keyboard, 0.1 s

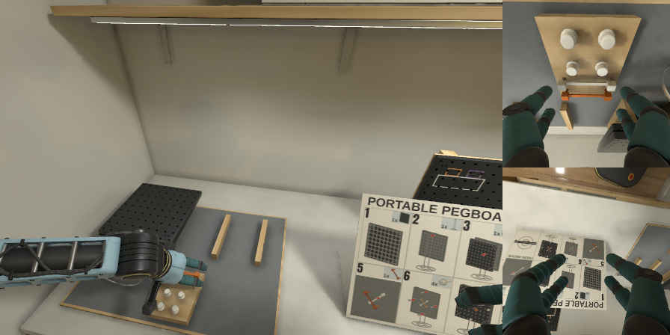R 318 331 142, 2 94 34, -100 0 4, 55, tips 19 -36 131, 19 35 131, -19 36 131, -19 -36 131. L -179 561 352, 8 90 43, -98 0 18, 94, tips 19 55 131, 19 -55 131, -19 -56 131, -19 55 131. Base. Head 21 34. Camera 1485, 0 57 82, 100 0 0

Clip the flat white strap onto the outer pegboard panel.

L> f1
